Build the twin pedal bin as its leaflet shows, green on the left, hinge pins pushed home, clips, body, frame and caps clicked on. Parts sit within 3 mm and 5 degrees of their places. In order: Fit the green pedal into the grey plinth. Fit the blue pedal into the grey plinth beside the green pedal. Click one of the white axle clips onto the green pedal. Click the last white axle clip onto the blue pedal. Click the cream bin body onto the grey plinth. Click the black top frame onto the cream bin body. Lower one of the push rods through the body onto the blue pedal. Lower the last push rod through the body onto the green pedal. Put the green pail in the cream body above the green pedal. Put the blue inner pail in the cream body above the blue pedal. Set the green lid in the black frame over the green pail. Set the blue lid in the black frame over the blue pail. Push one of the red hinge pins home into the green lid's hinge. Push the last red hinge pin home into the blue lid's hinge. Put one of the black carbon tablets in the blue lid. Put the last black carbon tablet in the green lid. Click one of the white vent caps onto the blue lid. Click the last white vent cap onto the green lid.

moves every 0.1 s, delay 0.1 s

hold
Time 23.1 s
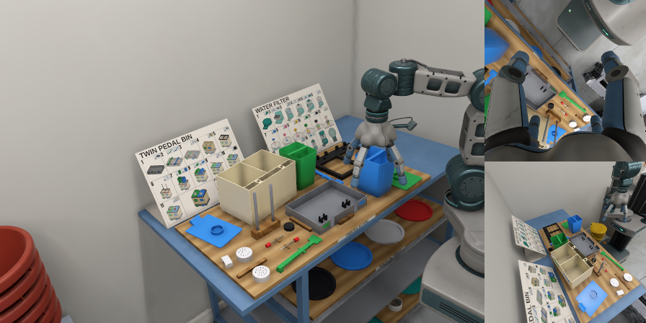C529 R581665515500600500426500433161t500407658i593500658m500593658r407500658e649609510

R500497500
R500492500e500492500
R500488500e500486500
R500488500e500487500
hold
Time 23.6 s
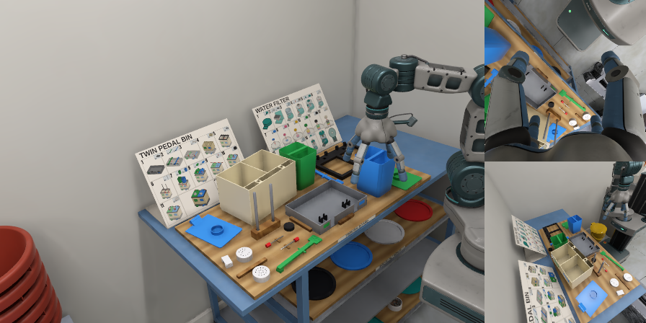C529 R581661515500600500426500433161t500407658i593500658m500593658r407500658e649605510

hold
hold
hold
hold
B505500499
B518500496
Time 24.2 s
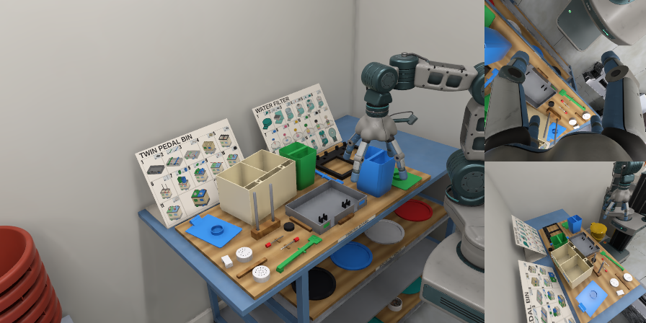C529 R580661515500600500426500433161t500407658i593500658m500593658r407500658e649605510

B533500492
B545500489
B553499487
B557499486
B555499487
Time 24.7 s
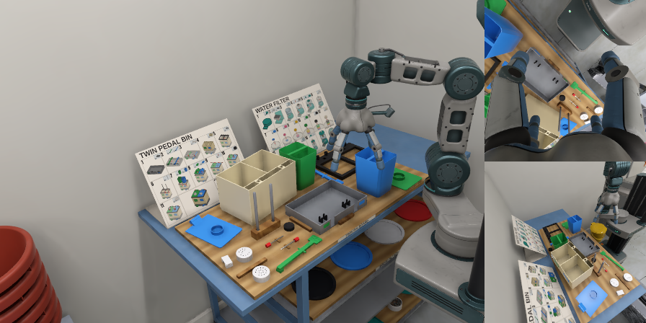C529 R568661534500600500424500436161t500407658i593500658m500593658r407500658e639605524

B548500490
B538500492
B524500495
hold
hold
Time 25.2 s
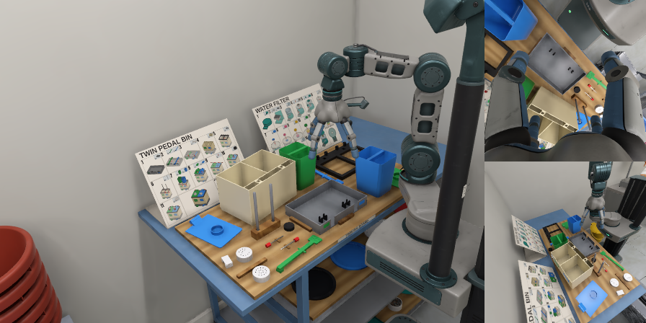C529 R557661553500600500422500438161t500407658i593500658m500593658r407500658e626605542

hold
hold
hold
hold
hold
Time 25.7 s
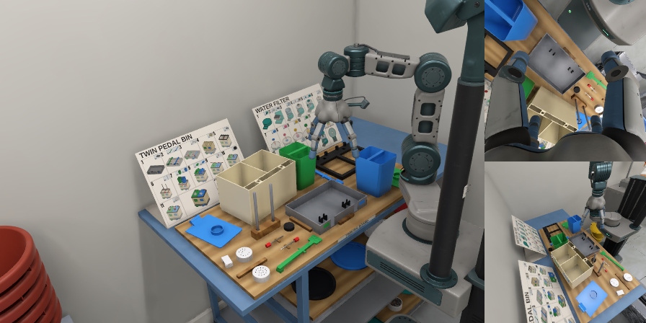C529 R557661552500600500422500438161t500407658i593500658m500593658r407500658e626605542

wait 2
R500500501
R499500503
R497499505
R496499507500499500500e496500497
R496498508e495502494
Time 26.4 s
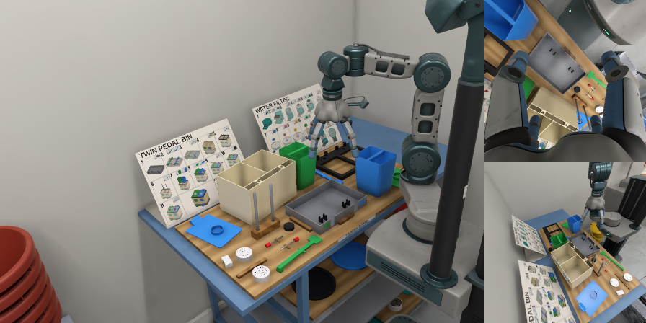C529 R557661553500600500422500438161t500407658i593500658m500593658r407500658e625605543

R495498508501499500500e494502492
R495497508501499500500e492503491
R494497506501499500500e491502488
R494498504501498499500e490502483
R496498501e490504480
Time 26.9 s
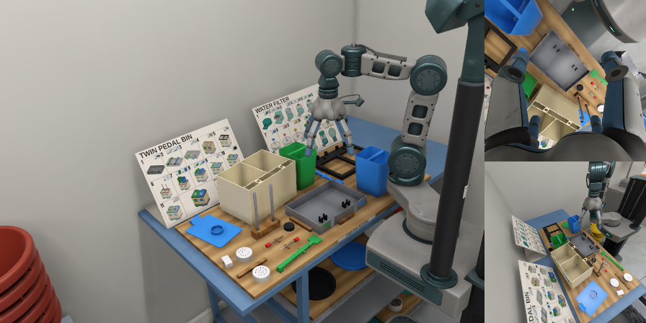C529 R554661558500600500423500436161t500407658i593500658m500593658r407500658e622605539

R497498498501499500500e490505477
R498498496500499500500e490505474
R499499493500498500500e490506471
R500500489e490507469
R502500487500499500500e490507468
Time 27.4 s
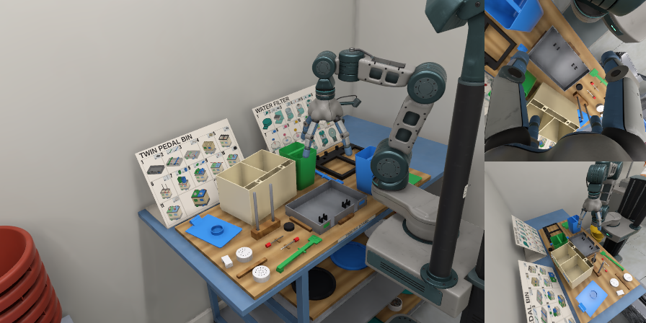C529 R552662556500600500425500434161t500407658i593500658m500593658r407500658e616609524

R502501487500499500500e491506470
R502502487e492506473
R503503488500499499500e493505476
R503503490e495504480
R502502492500499500500e497503485
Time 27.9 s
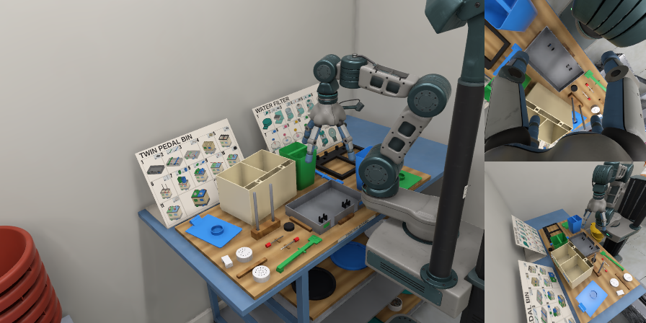C529 R553663550500600500426500433161t500407658i593500658m500593658r407500658e614611513

R501501495e498502490
Re499501495
R501500500
hold
hold
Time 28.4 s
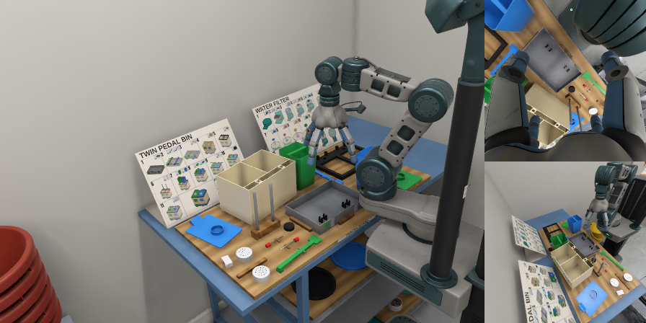C529 R554664548500600500427500432161t500407658i593500658m500593658r407500658e613612508

hold
R494505492500496500500t500507500i493500500m500493500r507500500
R487511484500492500500t500512500i488500500m500488500r512500500
R482520477500488500500t500512500
R480529475499487500500t500511499i489500499m500489499r511500499
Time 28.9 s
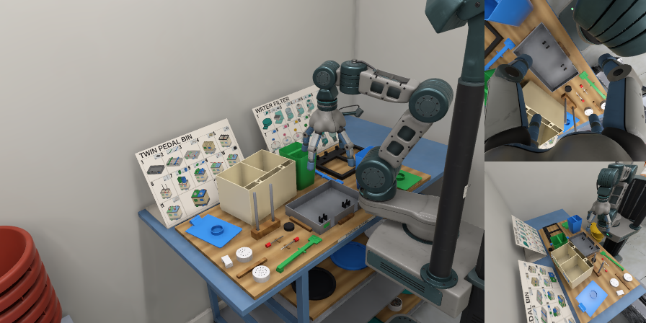C529 R551666543500600500432500427151t500416658i585500658m500585658r415500658e613612508

R478535473500486500500t500511500i489500500m500489500r511500500
R477536471500485500500t500511500i489500500m500489500r511500500
R477536471500485501500t500512500i488500500m500488500r512500500
R478536471500485501500t500512500i489500500m500489500r511500500
R478536471500485501500t500511500i489500500m500489500r511500500
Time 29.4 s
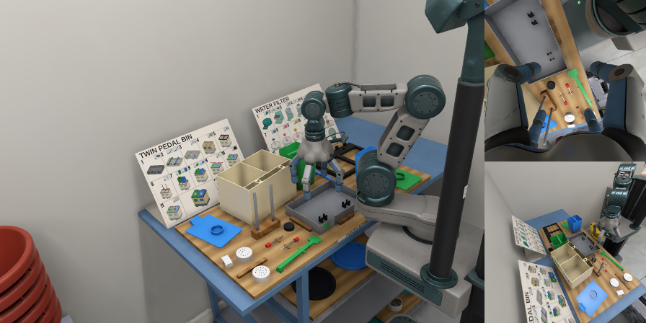C529 R538687527501600500456501410114t500435658i568500658m500568658r432500658e607610512

R477536471500485501500t500512500i489500500m500489500r511500500
R477536471499485501500t500512500i489500500m500489500r511500500
R477536471499485501500t500512500i488500500m500488500r512500500
R477536471499485501500t500512500i488500500m500488500r512500500
R478535471500486501500t500512500i488500500m500488500r512500500
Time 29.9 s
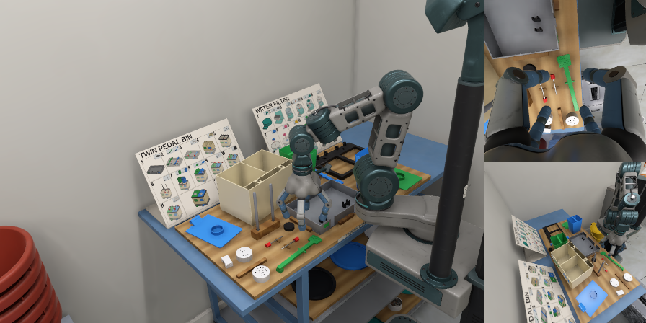C529 R528704514501600500479500402084t500451658i553500658m500553658r447500658e594606513

R480533473500487501500t500512500i488500500m500488500r512500500
R482529477500488502500t500513500i487500500m500487500r513500500
R486523483499491502500t500511500i487500500m500487500r513500500
R490517488499494501500t500506500i488500500m500488500r512500500
R494509494t500504498i494500498m500494498r506500498
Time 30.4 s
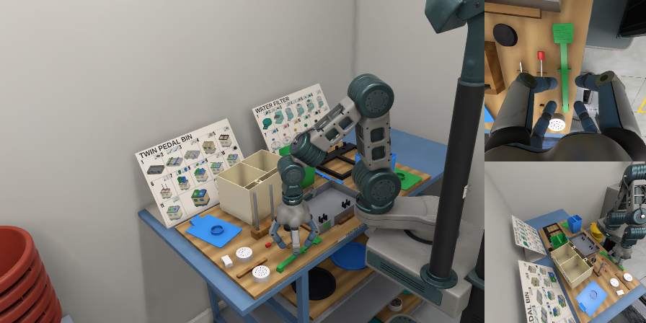C529 R519720501501600500500500400045t500470658i534500658m500534658r466500658e571606508

R497503498500499501500t500514494i481500492m500481492r519500492
Rt500505499i493500498m500493498r507500498
Rt500510497i483500494m500483494r517500494
Rt500493503i507500503m500507503r493500503
Rt500493503i508500504m500508504r492500504
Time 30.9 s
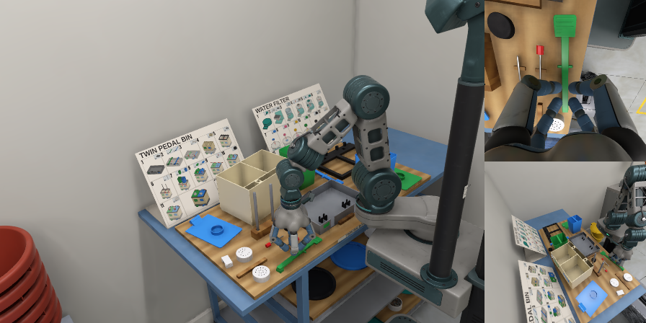C529 R518720500500600500501500400020t500480654i518500653m500518653r482500653e570606508

hold
hold
R501511500t500499500
R501521501
R500522501
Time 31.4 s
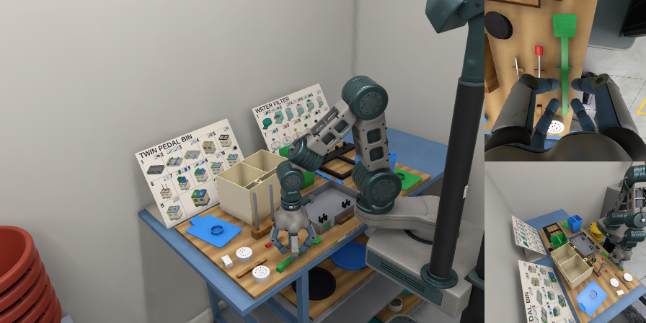C529 R518725501500600500501500400038t500472658i529500658m500529658r471500658e567606507

R500516501
R501508500500500500500
hold
R500501500
Rt500505500i494500500m500494500r505500500
hold
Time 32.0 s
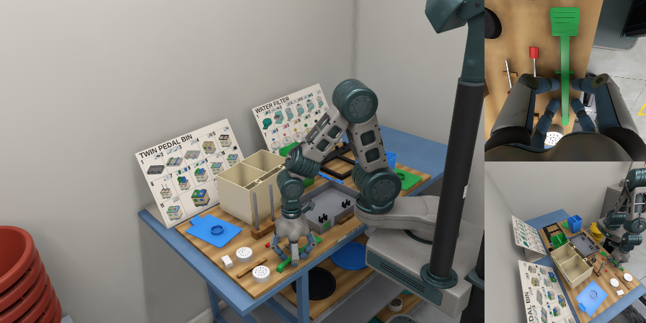C529 R518729501500600500501500400038t500472657i529500658m500529658r471500658e563607507

Rt500505500r506500500
R499501500t500505500i493500499m500494500r506500500
Rt500505500i493500499m500494500r506500500
Rt500505500i492500499m500494500r506500500
Rt500499499i493500499m500500499r501500499
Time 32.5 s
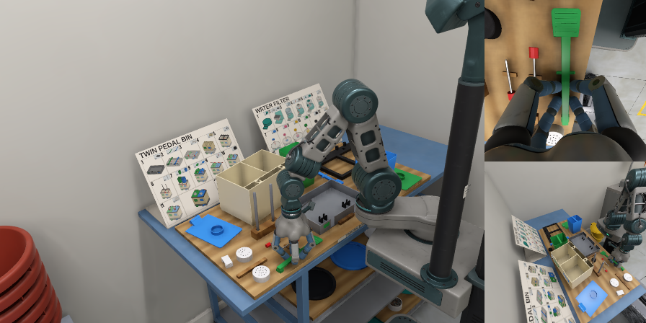C529 R518729501500600500501500400023t500479658i522500658m500521658r479500658e563607507

Rt500505497i494500497m500492496r507500496
Rt500512494i483500491m500481490r519500490
Rt500519490i473500484m500471483r528500483
Rt500519490i472500483m500470482r530500482
Rr528500483
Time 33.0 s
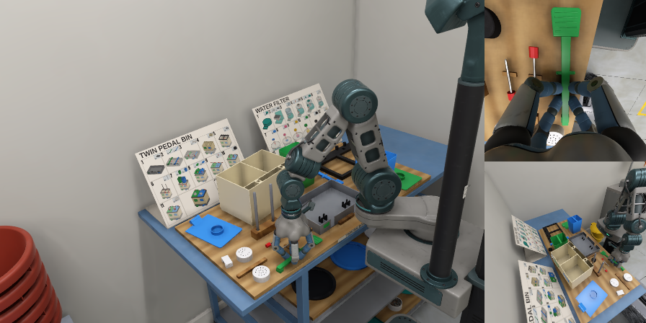C529 R518729501500600500501500400018t500482656i519500657m500519657r482500657e563607507

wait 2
R500490501
R501479501500501500500
R502468504500504500500
R504464509499508499500
R509471521499518499500
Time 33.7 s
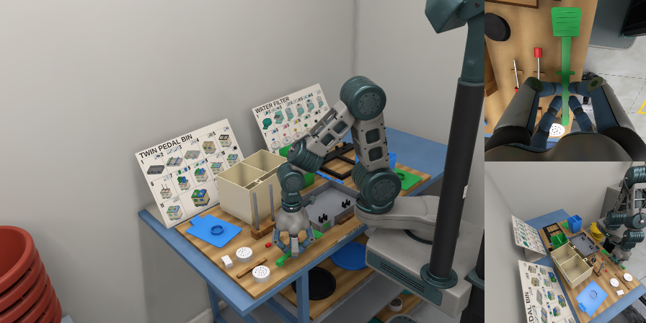C529 R519719502500600500498500400018t500482656i519500657m500519657r481500657e574605509

R514483531499527499500e524498506
R517493536499532498500e518499504
R517498537500534498500
R517499538500534498500
R517499537500534498500
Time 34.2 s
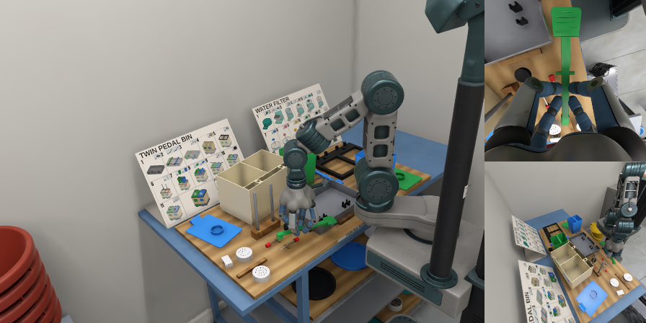C529 R526713518501600498449499414018t500482656i519500657m500519657r481500657e583605512

R517499537500533498500
R517499537500533498500
R517499537500533498500
R517499537500533498500
R516499537500533498500
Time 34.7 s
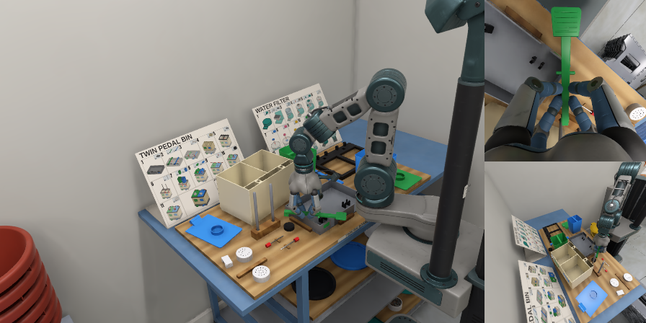C529 R535712538502600496409501459018t500482656i519500657m500519657r481500657e586605516

R516500536501533498500
R515506532501529498500
R512512526500523498500
R507517516500514499500
R503518507
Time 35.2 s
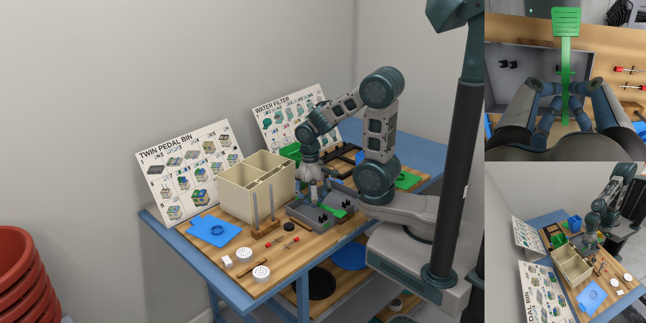C529 R541715553503600495400504505018t500482656i519500657m500519657r481500657e583605521

R501512500t500517491m499471482
R500505499500500500500
hold
hold
hold
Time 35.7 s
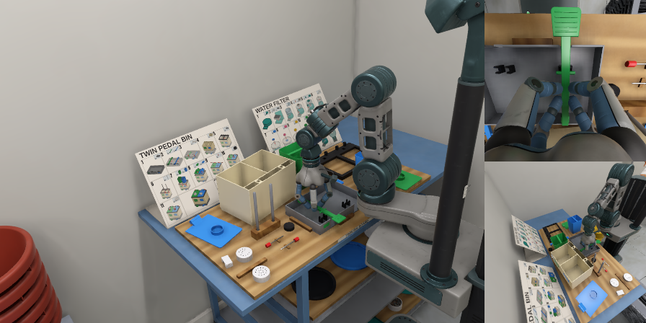C529 R542720555503600494401504511018t500482656i519500657m500519657r481500657e580605525

Rm499471481
Rm499471481
Rm499471482
Rm499471482
Rm499471482
Rm499471482r528501483
R500501500m499471482r528501483
R500505501501500500500m498471482r528501483
R500508501i473501483m498471482r528501483
R500509500i473501483m498471482r528501483
R500508500m498471482r528501483
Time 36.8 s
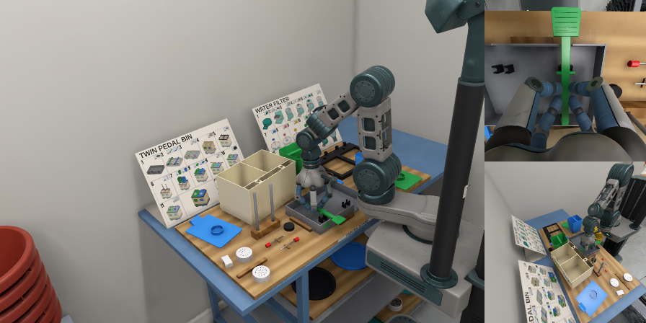C529 R542722555503600495401504510018t500482656i519500657m500519657r481500657e578605526

R500508500t500517492i473501484m498471482r528501483
R500508500i473501484m498471482r528501483
R500508500i473501484m498471482r528501483
R500506500m498471482r528501483
Rm498471482r528501483
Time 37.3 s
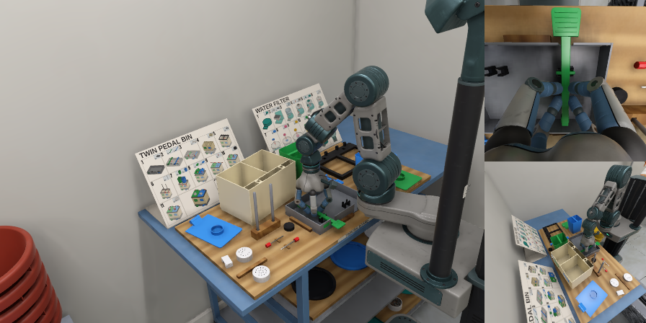C529 R542727555503600495401504510018t500482656i519500657m500519657r481500657e575606529

R500501500m498471482r528501483
Rm498471482r528501483
Rm498471482r528501483
Rt500513493i479501488m498477487r522501488
Rt500504498i493500497m499492497r508500497
Rt500499500i501500500m500501500r499500500
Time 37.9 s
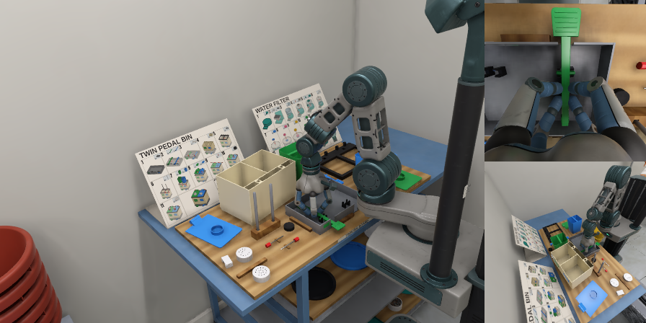C529 R542727555503600495401504510019t500482657i519500657m500519657r481500657e575606529

Rt500497500i503500500m500503500r497500500
Rt500496499i504500499m500504499r496500499
Rt500497499
Rt500498500i502500500
Ri500500501
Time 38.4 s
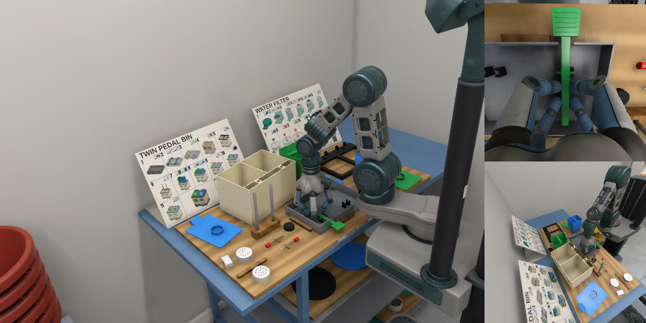C529 R542727555503600495401504510028t500477656i524500656m500524657r477500657e575606529

Rt500499501i500500501r499500501
Rt500499501i500500501m500501501r499500501
Rt500499501i501500500r499500501
Rr499500500
Rt500499500r499500500
hold
R501492500
R501478501
R505468510t500494500i506500500m500506500r494500500
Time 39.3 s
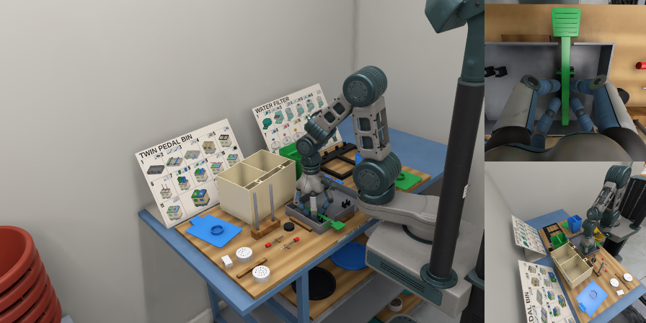C529 R542725555503600495401504510032t500474657i525500657m500525658r475500657e578605526

R512466524
R519468537501500500500r495500500
R522471543
R523473545
R524474547500500500500
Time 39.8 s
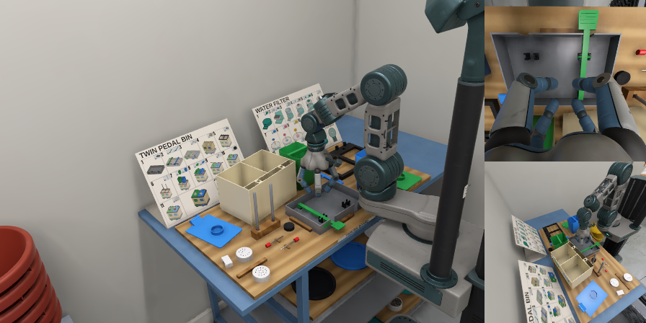C529 R549708570503600497401503510043t500469657i531500657m500531658r469500657e589605527

R524475548
R524475547501501500500
R524475546e503501519
R524474546
R524482547501500500500
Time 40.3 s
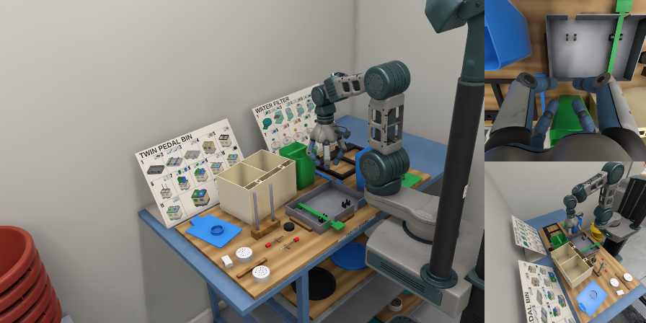C529 R561695594502600497401502511044t500469657i531500657m500531658r469500657e592605538

R524496548
R524511548501500501500
R523522546
R522529544502501500500
R522532543502501500500
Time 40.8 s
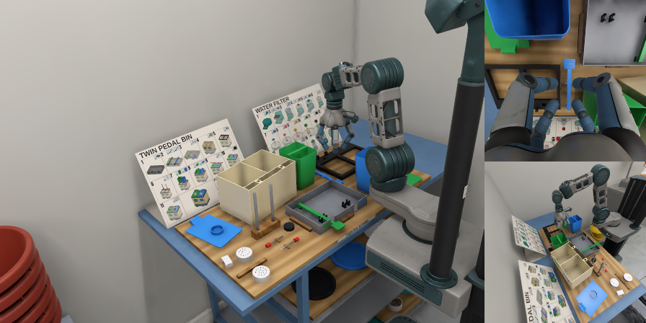C529 R573697619501600497401501511044t500469657i531500657m500531658r469500657e593609558

R522532543
R522531544
R521530542502500501500
R519529539
R516524533
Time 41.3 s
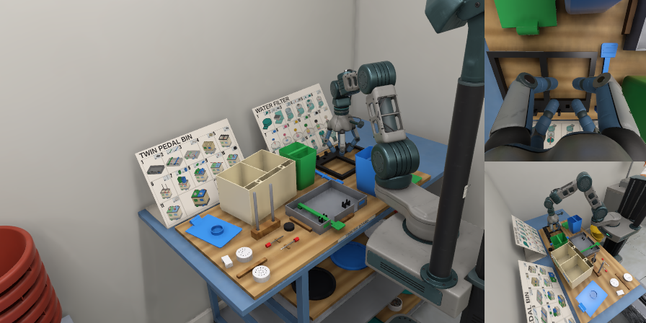C529 R584713641501600499401501512044t500469657i531500657m500531658r469500657e597619580

R513519526
R508512516
hold
R500501501501501500500
R499500500
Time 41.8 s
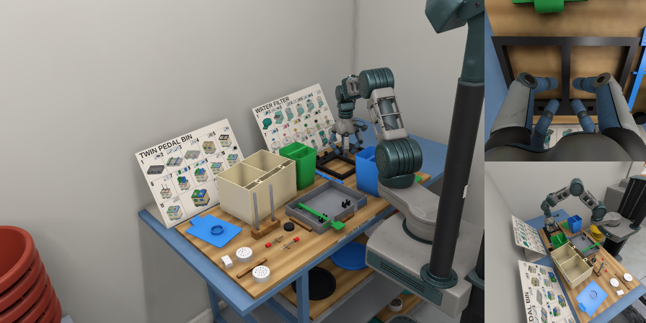C529 R589720651500600499401500512044t500469657i531500657m500531658r469500657e599625586

hold
hold
hold
hold
R499510501
R499520501500499501500
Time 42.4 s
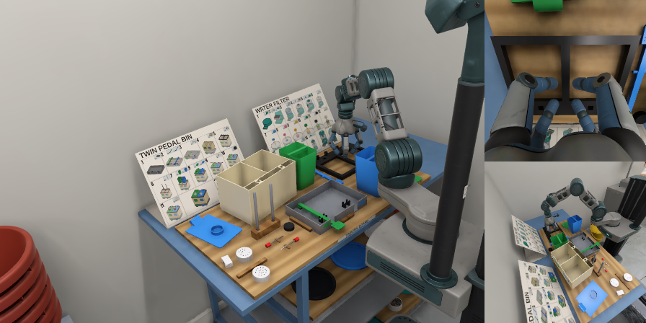C529 R589720651500600500401500513044t500469657i531500657m500531658r469500657e599624586

R499522500
R501516500
R500509500
R500503500
hold
